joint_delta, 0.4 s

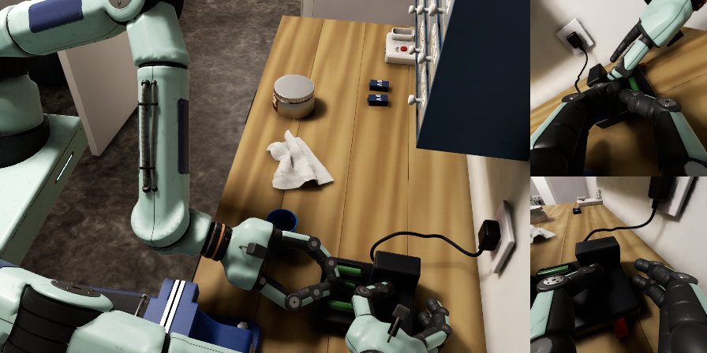R joints 15 78 15 34 16 73 -26, 881 -108 41, 33 85 -41, 91 -40 -9, 50, tips 0 -37 177, 15 35 178, -15 35 178. L joints -16 65 22 101 -163 81 172, 747 -96 62, 93 0 -38, -17 -89 -42, 0, tips 0 12 175, 15 -4 175, -15 -15 178. Torso joints 531. Camera 727 -585 805, -11 69 -72, 99 15 -1

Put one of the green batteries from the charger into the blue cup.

R500504499502498485493498t500502500i500500500m500500501 L498484507511511501493500t500494497i500501500m500510497
